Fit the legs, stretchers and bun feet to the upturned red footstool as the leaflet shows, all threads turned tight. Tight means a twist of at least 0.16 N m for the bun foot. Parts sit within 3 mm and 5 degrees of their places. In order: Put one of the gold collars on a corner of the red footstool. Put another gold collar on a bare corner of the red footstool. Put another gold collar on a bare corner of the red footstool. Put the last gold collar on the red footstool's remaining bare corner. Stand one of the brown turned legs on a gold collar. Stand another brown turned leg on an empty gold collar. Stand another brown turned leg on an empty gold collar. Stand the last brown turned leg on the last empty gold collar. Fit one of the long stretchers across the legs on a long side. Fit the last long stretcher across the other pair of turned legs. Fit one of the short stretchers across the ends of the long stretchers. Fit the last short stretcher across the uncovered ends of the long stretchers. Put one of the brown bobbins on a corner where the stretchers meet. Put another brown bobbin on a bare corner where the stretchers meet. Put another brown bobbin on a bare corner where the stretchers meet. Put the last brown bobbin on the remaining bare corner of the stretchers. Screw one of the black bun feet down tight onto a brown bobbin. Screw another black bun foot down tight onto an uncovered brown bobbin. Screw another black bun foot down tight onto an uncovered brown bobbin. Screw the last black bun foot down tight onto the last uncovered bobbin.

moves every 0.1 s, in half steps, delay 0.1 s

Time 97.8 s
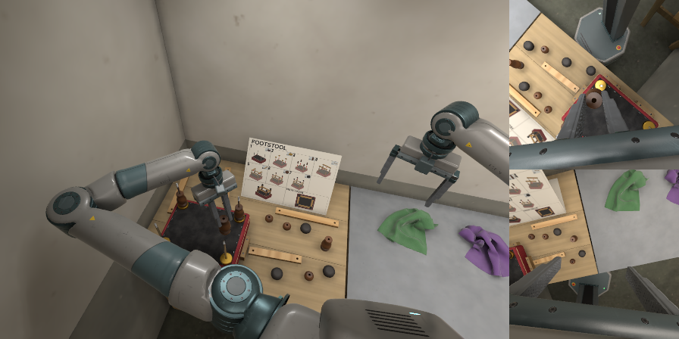C550 R613667371500600500582500442128e656613299 L479711370515597479417501445030e398650340

hold
L496502495501502502500
L499498496
hold
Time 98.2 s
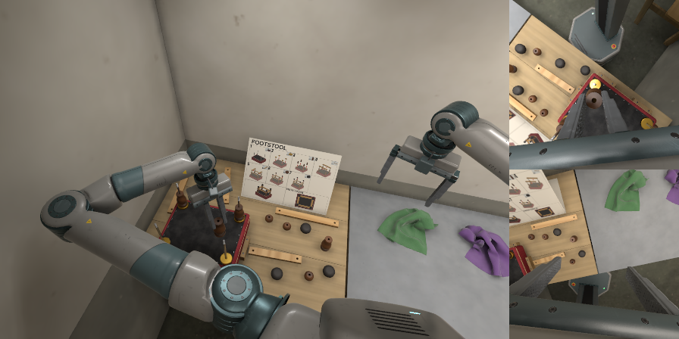C550 R613667372500600500582500442128e656613299 L476713369513597478414500448030e396649337

hold
L511498478
L521500465
L524500460
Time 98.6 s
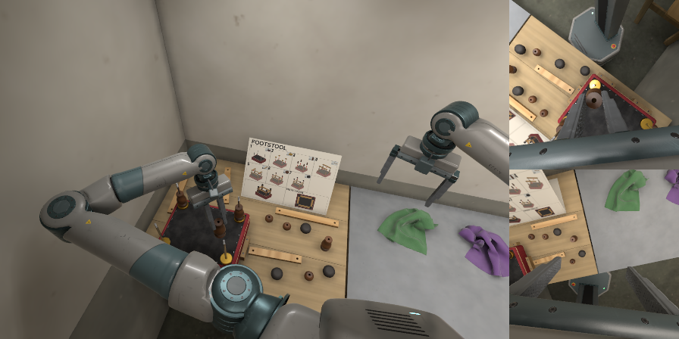C550 R613667371500600500582500442128e656613299 L477713367513597478414500448030e396649337

L521498465
L513500477
L506504488
L501508494
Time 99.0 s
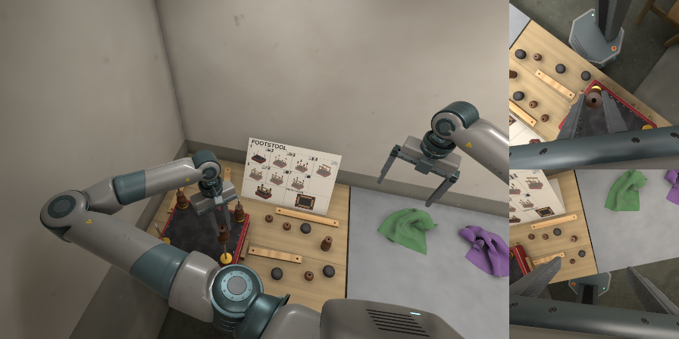C550 R613667371500600500582500442128e656613299 L480713363513597478414500448030e396649337

L500510497
L500512497
L500512497
hold
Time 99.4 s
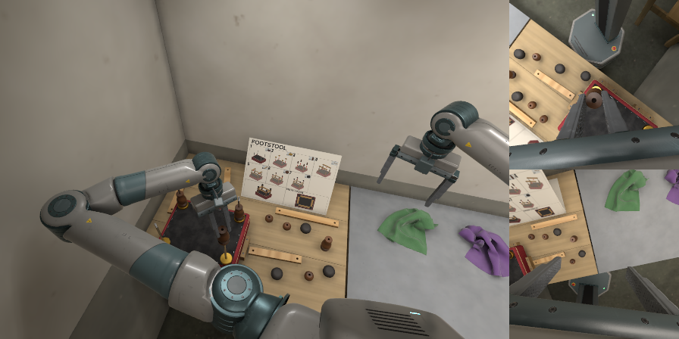C550 R613667371500600500582500442128e656613299 L480716363513597478414500448030e396649337

L500502497
hold
hold
L500518497
L500542497
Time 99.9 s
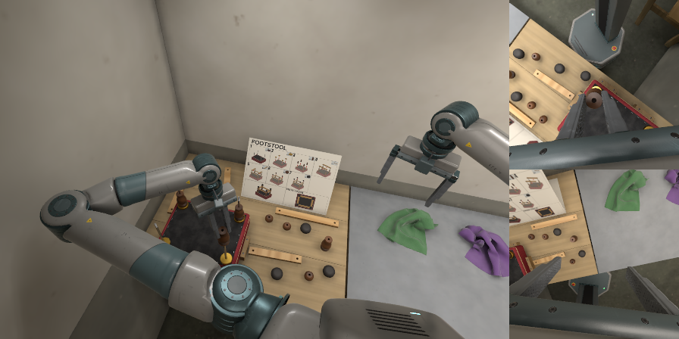C550 R613667371500600500582500442128e656613299 L480717363513597478414500448030e396649337

L500574497
L500594497
L500608497e511512524
L500610497
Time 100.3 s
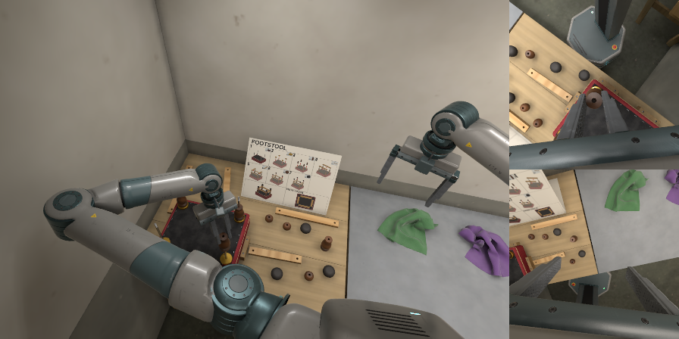C550 R613667371500600500582500442128e656613299 L480730363513596477414500448030e397649338

L500606497
L500594497
L500572497
L499548496500500500514
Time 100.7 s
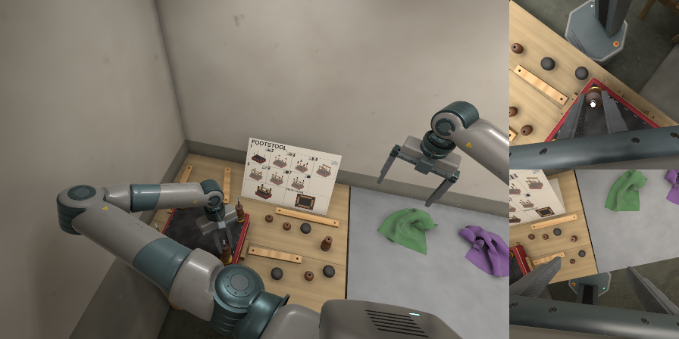C550 R613667371500600500582500442128e656613299 L480748362513597478414500448030e400651343

L499524496
hold
L500500497
hold
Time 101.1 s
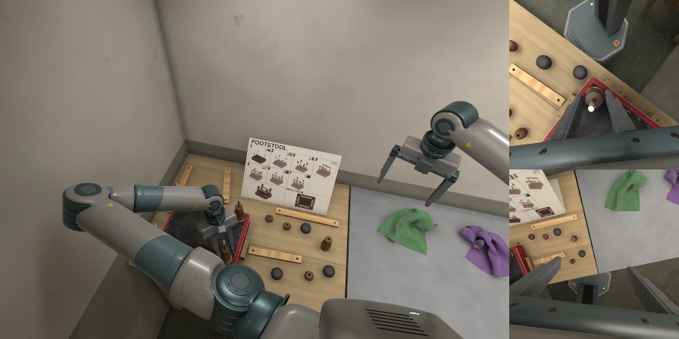C550 R613667371500600500582500442128e656613299 L480753362513597477414500448044e401652345

hold
hold
L500474497
L500446497
L500408500
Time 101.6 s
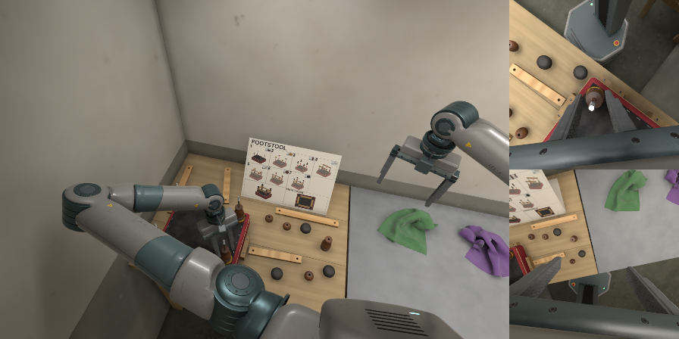C550 R613667371500600500582500442128e656613299 L480751363513597477414500448044e401652345

L501382504e484492470
L512370511e490500485
L531376516
L566424522500500500500
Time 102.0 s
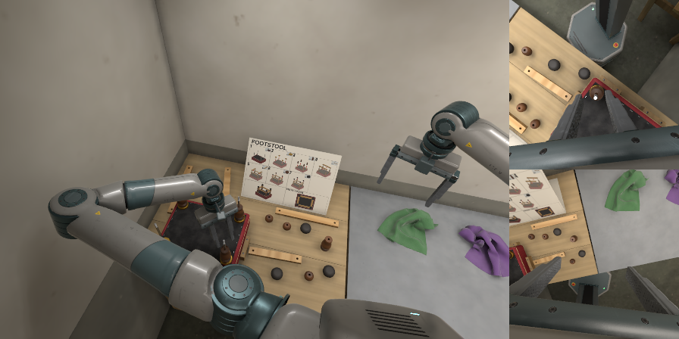C550 R613667371500600500582500442128e656613299 L481731364513597478415500448044e398650340

L600476526500500500503
L621522527
L628544526
L627554522
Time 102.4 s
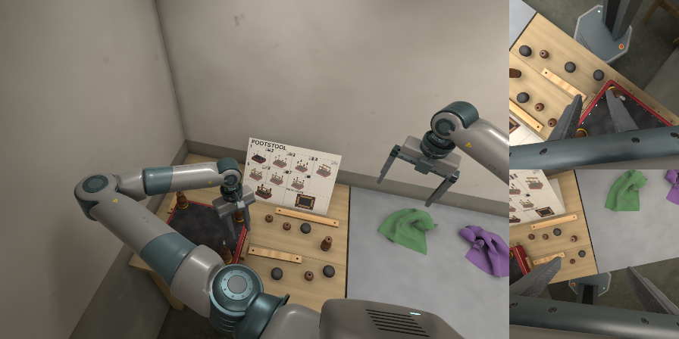C550 R613667371500600500582500442128e656613299 L497728369513597478414500448047e406653354

L626558520
L625558518
L626558520
L627558522
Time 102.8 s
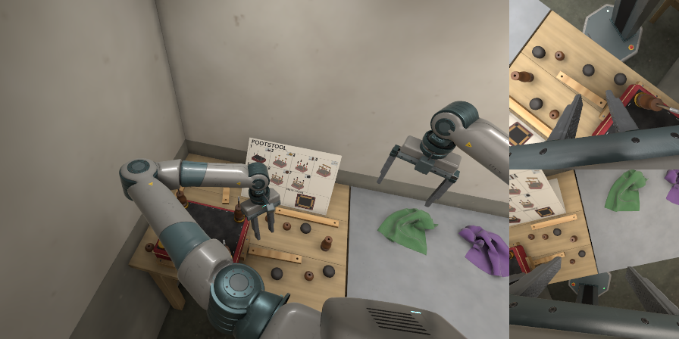C550 R613667371500600500582500442128e657612299 L519738373513597478414499448047e424661374

L627558522
L627558522
L624558521e625548554
L624558521e627544547
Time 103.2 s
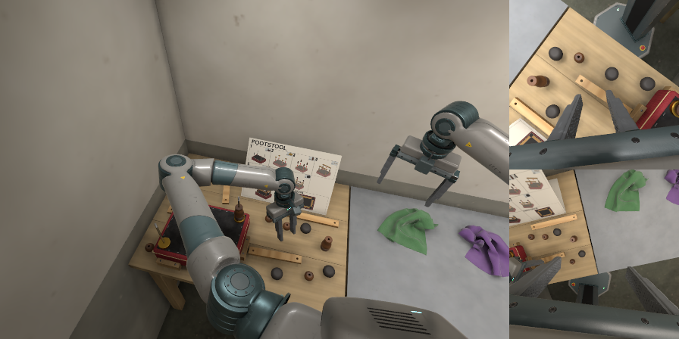C550 R613667371500600500582500442128e657612299 L540748377513597477414499448047e445670387

L625558523e628542539
L627558524
L625558523
L625558523
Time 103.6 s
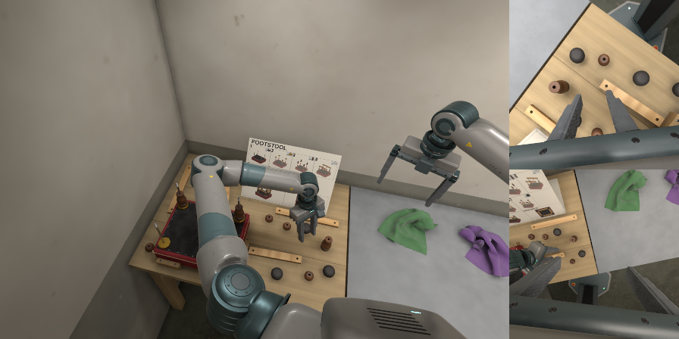C550 R613667371500600500582500442128e656612299 L562759381513597477414499448047e467677394

L621556521
L605548519
L581538515
L549522510
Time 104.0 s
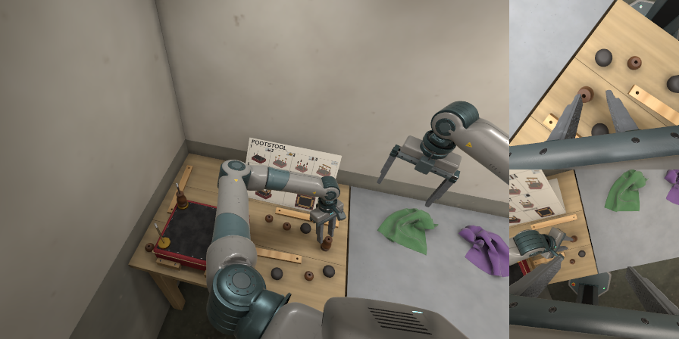C550 R614667371500600500582500442128e656612299 L582768385513597477414499448047e488684395

hold
hold
hold
hold
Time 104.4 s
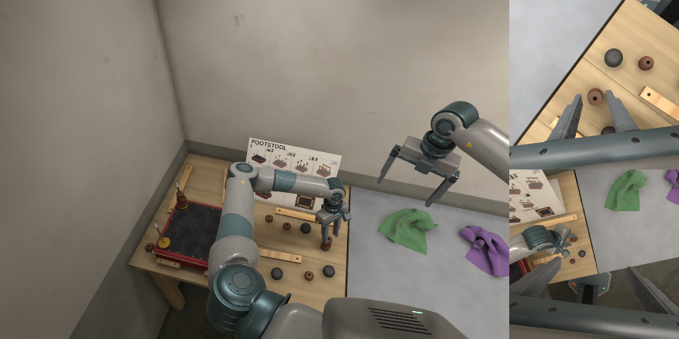C550 R613667371500600500582500442128e656612299 L586770386513597478414500448047e494686395

L500498497
L500506497
L499518496
L499528496
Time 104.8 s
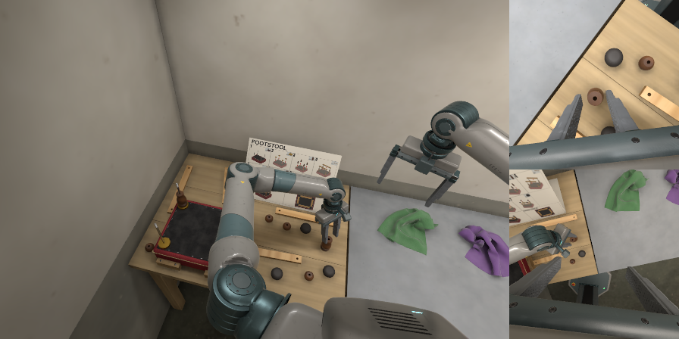C550 R613667371500600500582500442128e656612299 L586771386513597478415500448047e494687395

L499534496
L500528497
hold
L499506498
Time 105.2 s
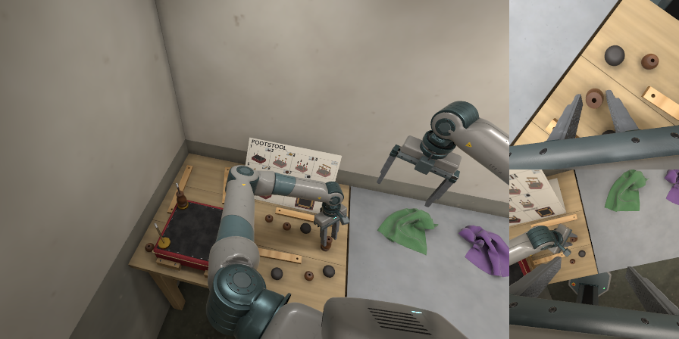C550 R613667371500600500582500442128e656612299 L586777386513597478414500448047e495689394

hold
L499498498500500500460
L502498499500500500460
L502498499500500500464
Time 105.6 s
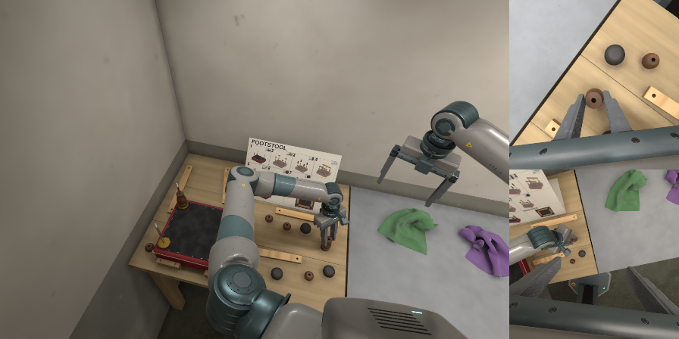C550 R613667371500600500582500442128e656612299 L586777386513597478414500448030e494690394

hold
hold
L500498497
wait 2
L493478498
L482460497
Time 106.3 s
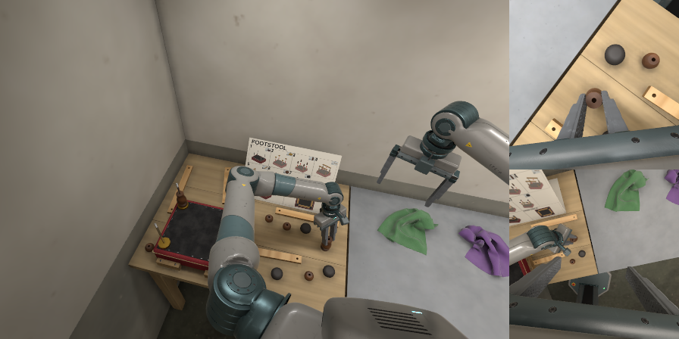C550 R613667371500600500582500442128e656612299 L586777386513597478414500448030e495690394

L446444497500502500500
L411440494500504500500
L385442497500506500500e393452503
L374444496498506501500e387454496
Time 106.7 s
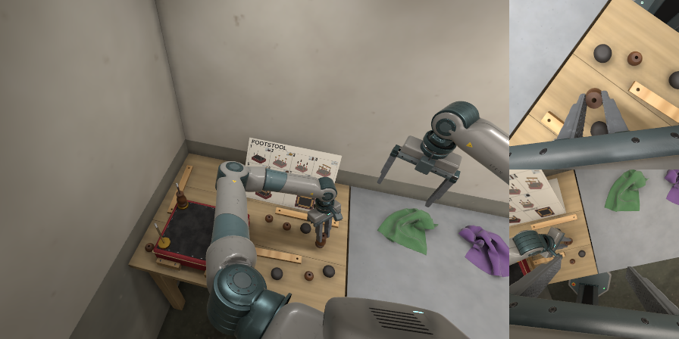C550 R614667371500600500582500442128e656612299 L576768386514597479414501449030e486686395

L371448495498506501500e386456488
L372448497498506501500
L372448497498506501500
L371448495498506501500
